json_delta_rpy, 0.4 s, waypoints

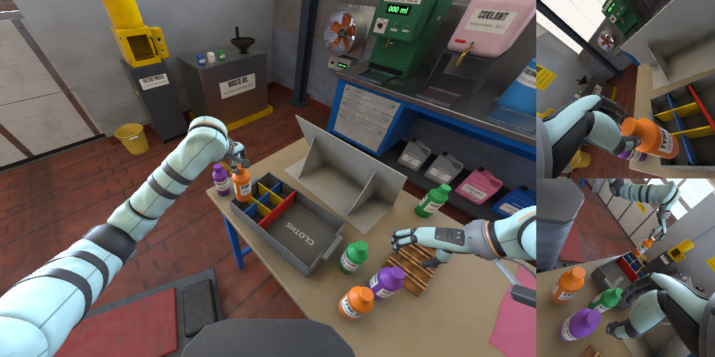R 268 -312 1067, 1 1 -100, 58 81 1, 45, tips 12 11 105, 18 68 106, 3 68 106. L 525 86 1087, 4 0 -100, -97 23 -4, 21, tips 13 -23 104, 18 -58 105, 4 -55 105. Base. Head 0 45. Camera 85 -2 1502, 69 0 -72, 0 -100 0

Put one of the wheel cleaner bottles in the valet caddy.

{"right": {"position": {"x": -8.7, "y": -6.2, "z": -2.6}, "rotation": {"roll": 0.0, "pitch": 0.4, "yaw": 2.3}, "grip": 0.56, "thumb": {"thumb_x": 0.2, "thumb_y": 0.3, "thumb_z": 0.0}, "index": {"index_x": 0.0, "index_y": 0.2, "index_z": 0.0}, "middle": {"middle_x": 0.0, "middle_y": 0.1, "middle_z": 0.0}}, "left": {"position": {"x": -0.3, "y": 1.2, "z": -6.5}, "rotation": {"roll": -0.1, "pitch": -0.1, "yaw": 0.0}, "grip": 0.08, "thumb": {"thumb_x": 2.4, "thumb_y": -20.6, "thumb_z": -7.0}, "index": {"index_x": -1.3, "index_y": 17.7, "index_z": -6.0}, "middle": {"middle_x": 0.3, "middle_y": 3.1, "middle_z": -1.1}}, "base": {"forward": 0.0, "left": -0.1, "turn_left": 0.0}}
